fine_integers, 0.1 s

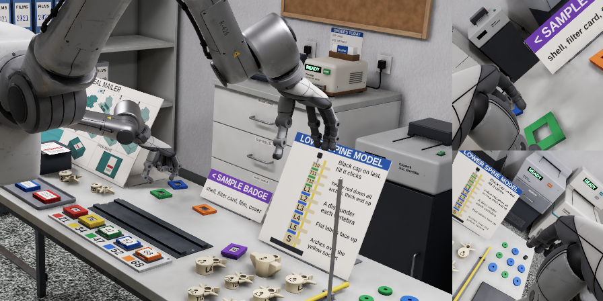R 487 -427 400, 0 0 -100, 100 0 0, 104, tips 9 -10 133, 25 112 135, 7 113 135, -11 113 131. L 747 371 49, 0 0 -100, -99 10 0, 35, tips 14 -16 125, 16 -86 126, 7 -47 80, -11 -43 71. Base. Camera -470 -1332 782, 62 73 -29, 77 -64 5
48738,-42668,40050,-22185,-22199,6,10370,876,-995,13308,2490,11223,13492,654,11268,13535,-1139,11307,13135,74671,37052,4884,21009,-23321,-23,3456,1373,-1570,12466,1590,-8572,12644,669,-4721,7998,-1083,-4324,7142,0,0,0

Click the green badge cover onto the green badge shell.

48676,-42643,40081,-22182,-22198,-4,10370,877,-993,13308,2491,11221,13493,655,11266,13535,-1140,11305,13136,75043,37171,4385,21066,-23386,-7,3416,1350,-1581,12463,1588,-8563,12640,671,-4721,8008,-1082,-4323,7151,-5,5,-2
